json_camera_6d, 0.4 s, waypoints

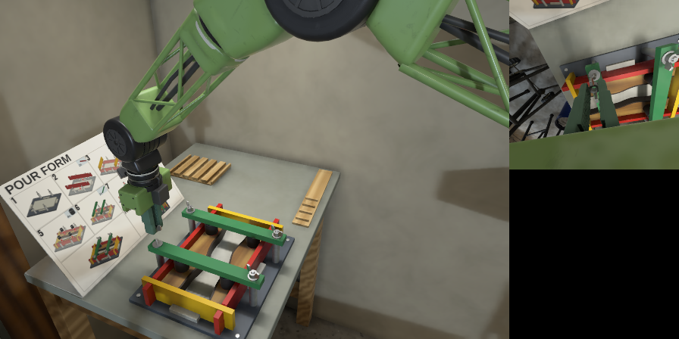R -226 139 793, 0 86 51, 40 -47 79, 15. Base. Camera 663, 0 -86 -51
{"arm": {"position": [-0.226, 0.139, 0.793], "rotation": [-0.916, -0.203, 0.345, 0.401, -0.471, 0.786], "gripper": 0.015}, "base": [0.000, 0.000, 0.000]}

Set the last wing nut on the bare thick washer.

{"arm": {"position": [-0.227, 0.162, 0.808], "rotation": [-0.915, -0.207, 0.345, 0.402, -0.472, 0.784], "gripper": 0.000}, "base": [0.001, 0.000, 0.000]}
